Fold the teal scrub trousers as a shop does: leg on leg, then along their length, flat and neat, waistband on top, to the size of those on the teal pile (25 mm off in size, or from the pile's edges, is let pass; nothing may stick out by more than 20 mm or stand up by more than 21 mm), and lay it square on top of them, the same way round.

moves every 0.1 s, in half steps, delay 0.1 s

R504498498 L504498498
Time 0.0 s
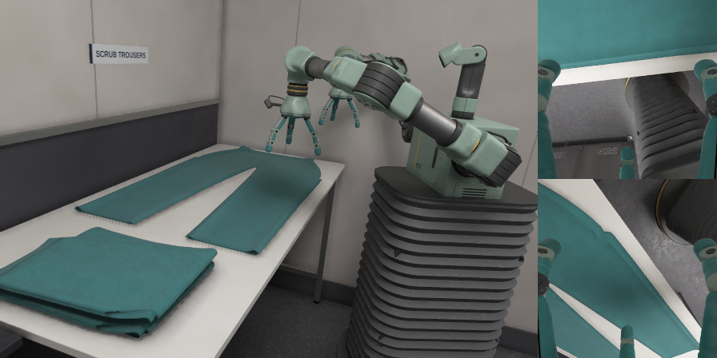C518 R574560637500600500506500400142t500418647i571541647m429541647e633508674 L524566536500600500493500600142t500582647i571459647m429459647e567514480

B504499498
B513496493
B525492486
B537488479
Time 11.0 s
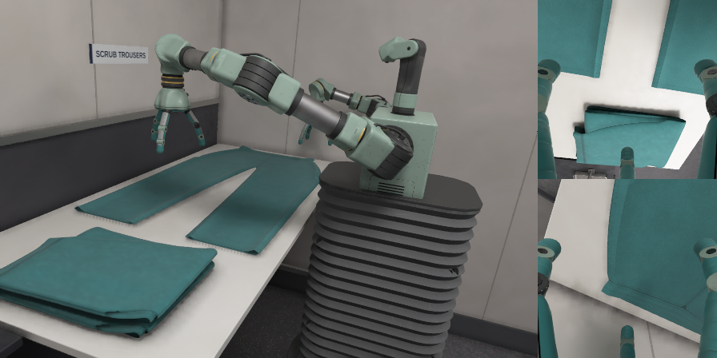C518 R560594701500600499405500532142t500418647i571541647m429541647e625550679 L440566518500600500593500536142t500582647i571459647m429459647e498517478

hold
R501496497502500499500
hold
R501496497
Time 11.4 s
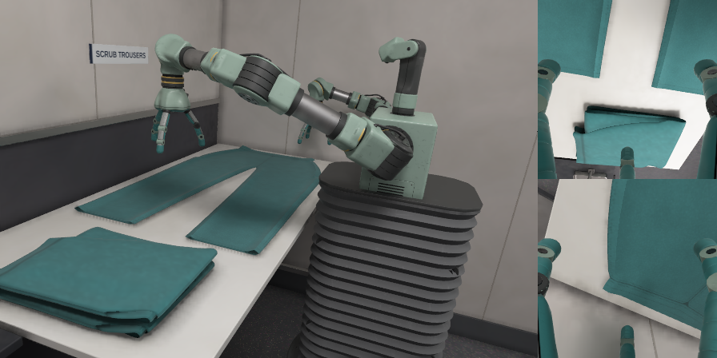C518 R559594701500600500406500533142t500418647i571541647m429541647e625550679 L440566518500600500593500536142t500582647i571459647m429459647e498517478

hold
Rt500501500i499500500m501500500 Lt500499500i499501500m501500500
R502498499t500503501i496497502m504497502 L501502497t500496501i495503502m505503502
R503500501t500513504i483490505m517490505 L496508497501498502500t500487504i483510505m517510505
R504504503t500504500i497498500m503498500 L492516497502496504500t500496500i496502500m504502500
R504506504t500502499i500500498m500500498 L490522498503494505500t500498499m500500498
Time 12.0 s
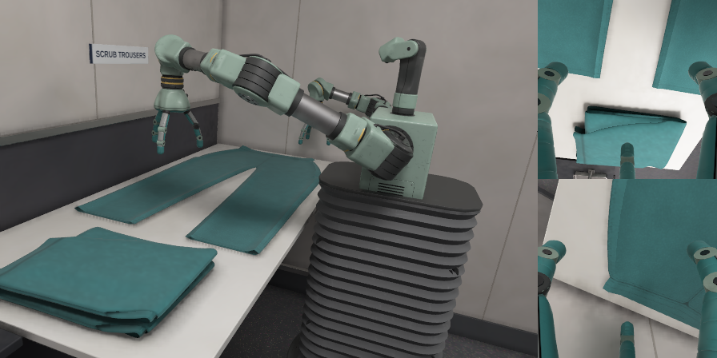C518 R560594702500600500406500533126t500427649i560535650m440535650e625550679 L439567518499600500593500537126t500573649i560465650m440465650e498518478

R505508506i504503497m496503497 L489524496503494505500i504498497m496498497
R505508506t500501499i500500498m500500498 L487526497504494504500t500499499i500500498m500500498
R506510508t500504499i498499499m502499499 L486528498505494506500t500496499i498501499m503502499
R506510508t500505499i497498499m503498499 L486530498504494507500t500494500i497502500m503502500
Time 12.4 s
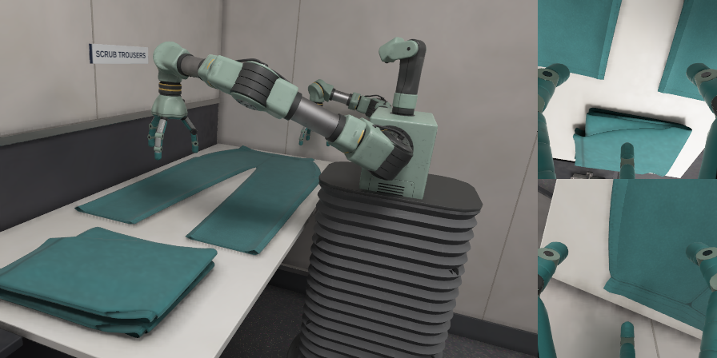C518 R560596703500600500406500533130t500426647i563536647m437536647e626551679 L436572518497600502591502541129t500573647i563464647m437464647e496521476

R507510510t500505500i496498500m504498500 L484532499504494507500t500495500i496502500m504502500
R507510510t500504500i496498500m504498500 L483532497504494507500t500496500i496502500m504502500
R507512510t500507500i496497500m504497500 L481536498504492507500t500493500i496502500m504502500
R505514511t500503500i496497500m504497500 L481536498504492509500t500498500i496502500m504502500
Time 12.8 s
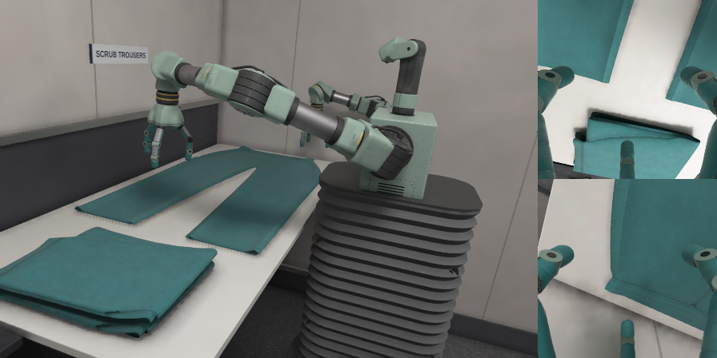C518 R561599705500600500406500533119t500433647i559534647m441534647e626551679 L433578518492600504590505544118t500566647i559466647m442466647e495525475

R507514510t500507500i496497500m504497500 L481536498504492509500t500493500i496502500m504503500
R506514513t500501500i495498500m505498500 L480538496506492508500t500499500i496503500m504503500
R508512512t500508500i495498500m505498500 L480538496506492508500t500492500i496502500m504503500
R508514512t500507500i495497500m505497500 L479540499506492508500t500493500i495503500m504502500
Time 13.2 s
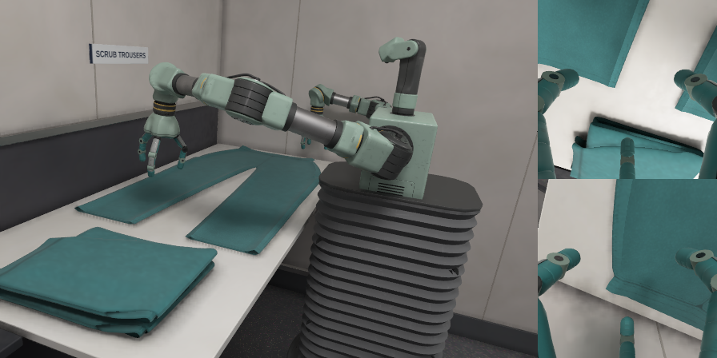C518 R562602708500600500406500533107t500438647i553531647m447531647e626552679 L429585518487599506587508549108t500562647i554469647m446469647e494529473

R508514512t500508500i496497500m504497500 L479540499504492509500t500492500m505502500
R506514513t500506500i495497500m505497500 L479540499504492509500t500494500i495503500m505503500
R506514513t500506500i495497500m505497500 L479538497504492509500t500495500m505503500
R505514511t500505500i495497500m505497500 L479538497504492509500t500495500i495503500m505503500
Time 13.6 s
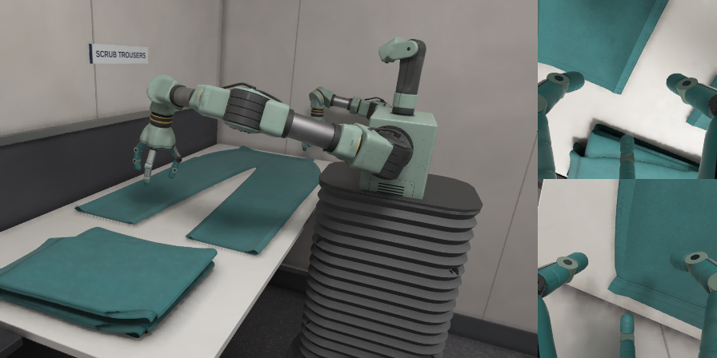C518 R563605710500600500406500533093t500448647i548528646m452528646e626553679 L425592519482598508584511553094t500552647i549472647m452472647e493534472

R507514510t500506500i495498500m505498500 L479538497504490507500t500495500m505503500
R508512512t500505500i495497500m505497500 L481538498504490507500t500495500i495503500m505503500
R508512512t500504500i495497500m505497500 L482536500504492509500i491505500m504503500
R507512510t500505500i495497500m505497500 L482536500504494509500t500496500i495503500m505503500
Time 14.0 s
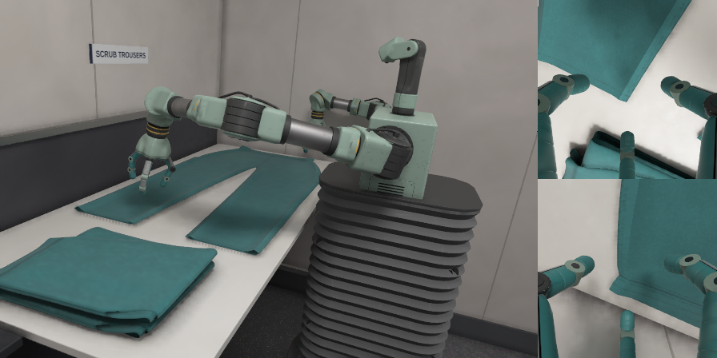C518 R564608713500600500406500533080t500454647i542524646m458524646e627553679 L421599519477597509580513558081t500547647i543475647m457476647e492539472

R504512509t500505500i496497500m504497500 L481534498506494508500t500495500i496503500m504502500
R504510509t500505500i495497500m505497500 L483534497505492506500t500495500i496503500m505503500
R505510511t500505500 L484532499504492507500t500495500m504502500
R506510508t500505500i496498500m504498500 L486530498504494507500t500495500i495502500m504502500
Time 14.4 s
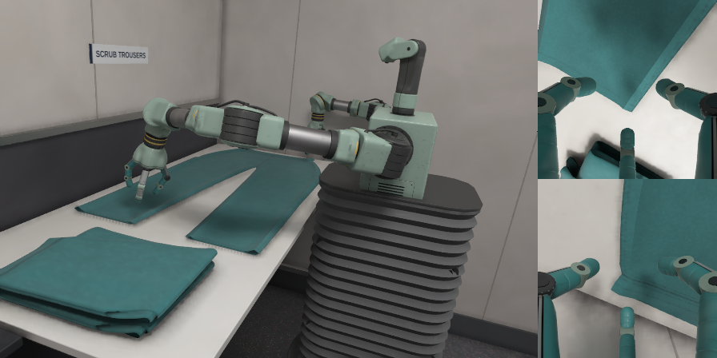C518 R565611715500600500406500533068t500460647i537521647m463521647e626554679 L417605519473596510577515562069t500541647i538479647m462478647e491544471

R506510508i496498500m504498500 L487526500504494507500i495502500m504502500
R505508506501502502500i496498500m504498500 L487524497503494505500i495502500m504502500
R505506506t500506499i493496499m507496499 L487522497503494505500t500497499i497502499
R504506504t500511497i487492496m514492496 L488520499503496505500t500490497i490506497m511506497
